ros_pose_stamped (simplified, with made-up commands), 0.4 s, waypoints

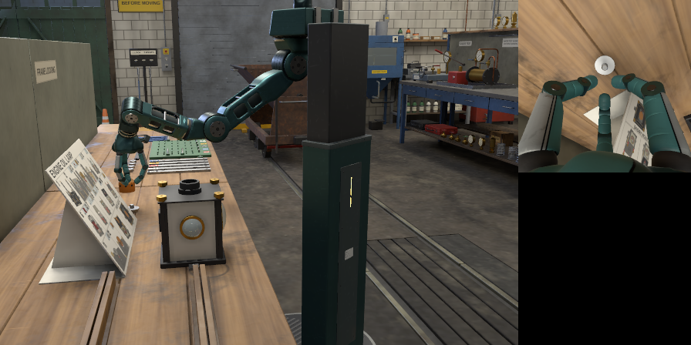R 349 483 109, 0 0 -100, -97 25 0, 24, tips 0 -21 152, 17 10 152, -17 10 152. Base. Camera -1084 1362 517, 68 -70 -23, -72 -69 -1
pose: {position: {x: 0.3493, y: 0.4830, z: 0.1088}, orientation: {x: -0.612, y: 0.791, z: -0.001, w: 0.001}}
gripper: {position: 0.0237}
thumb: {thumb_x: 0.0000, thumb_y: -0.0206, thumb_z: 0.1525}
index: {index_x: 0.0174, index_y: 0.0101, index_z: 0.1520}
middle: {middle_x: -0.0171, middle_y: 0.0099, middle_z: 0.1521}
base: {forward: 0.0000, left: 0.0000, turn_left: 0.000}

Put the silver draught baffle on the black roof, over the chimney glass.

pose: {position: {x: 0.3494, y: 0.4840, z: 0.0350}, orientation: {x: -0.612, y: 0.791, z: -0.001, w: 0.001}}
gripper: {position: 0.0239}
thumb: {thumb_x: 0.0000, thumb_y: -0.0207, thumb_z: 0.1525}
index: {index_x: 0.0180, index_y: 0.0098, index_z: 0.1521}
middle: {middle_x: -0.0174, middle_y: 0.0100, middle_z: 0.1522}
